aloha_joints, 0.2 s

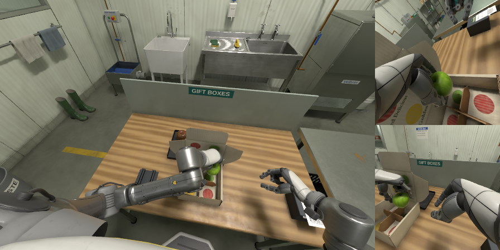R joints -3 73 -47 129 -22 -17 112, 427 -223 206, 12 60 -79, 97 9 22, 6, tips 16 35 135, 17 66 136, 7 47 80, -11 44 71. L joints 16 21 -56 123 5 -71 22, 469 -19 148, 14 -4 -99, -69 71 -13, 45, tips 12 -8 134, 16 -91 136, 7 -48 68, -11 -47 60. Torso joints 881. Camera 131 17 779, 66 17 -73, 24 -97 0
[0.281, 0.366, -0.977, 2.143, 0.095, -1.247, 0.392, 0.44, 0.012, -0.008, 0.134, 0.016, -0.091, 0.136, 0.007, -0.048, 0.068, -0.011, -0.047, 0.060, -0.056, 1.277, -0.829, 2.249, -0.383, -0.303, 1.958, 0.05, 0.016, 0.035, 0.135, 0.017, 0.066, 0.136, 0.007, 0.047, 0.080, -0.011, 0.044, 0.071, 0.881]

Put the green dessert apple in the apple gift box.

[0.265, 0.365, -0.981, 2.088, 0.084, -1.185, 0.384, 0.29, 0.013, -0.024, 0.133, 0.017, -0.076, 0.135, 0.007, -0.048, 0.068, -0.011, -0.047, 0.060, -0.055, 1.277, -0.829, 2.250, -0.383, -0.303, 1.958, 0.05, 0.016, 0.034, 0.135, 0.017, 0.066, 0.136, 0.007, 0.047, 0.080, -0.011, 0.044, 0.071, 0.881]
